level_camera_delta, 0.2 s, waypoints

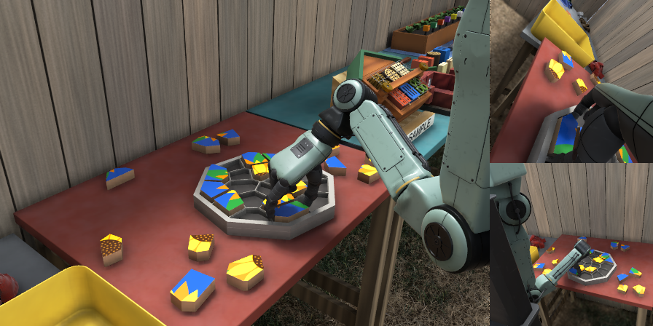R 95 551 839, -9 98 18, -89 0 -45, 47, tips 20 12 149, 20 103 150, 8 54 75, -13 51 67. Base. Camera 606, 0 47 88, 100 0 0

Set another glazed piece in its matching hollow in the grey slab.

R500500500500500500501t500500500i500501500m500500500r500500500 B500500500
